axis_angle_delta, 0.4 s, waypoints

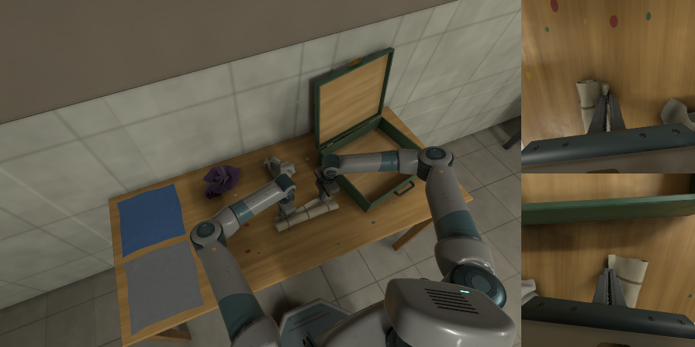R 613 -211 19, 0 0 -100, -100 1 0, 3. L 598 -4 19, -1 0 -100, 100 9 -1, 7. Base. Camera 139 231 1168, 52 -16 -84, -36 -93 -4

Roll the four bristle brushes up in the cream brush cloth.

right position: 0.5 0.0 -0.3; gripper: 1.4
left position: 0.6 0.0 -0.4; rotation: -1.00 0.06 -0.02 0.4; gripper: 1.4
base: 0.0 0.0 0.0
